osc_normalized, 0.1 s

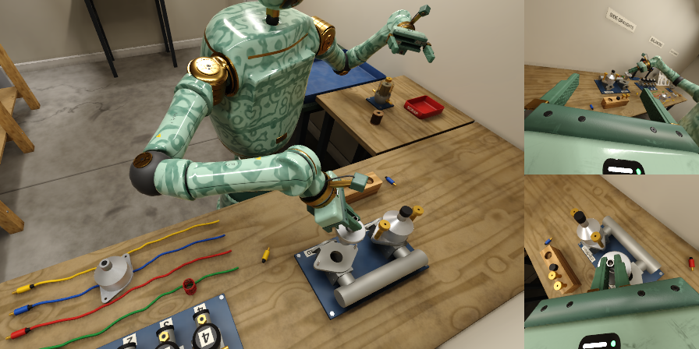R 572 -241 194, 53 47 -71, 65 -76 -1, 11. L 379 326 333, 63 -78 -7, -76 -63 16, 110. Base. Camera 656 -627 701, -47 49 -74, 70 71 3

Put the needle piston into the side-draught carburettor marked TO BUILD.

[0.013, -0.047, -0.034, -0.005, -0.004, -0.009, 1.00, 0.000, 0.000, 0.000, 0.000, 0.000, 0.000, -1.00, 0.000, 0.000, 0.000]
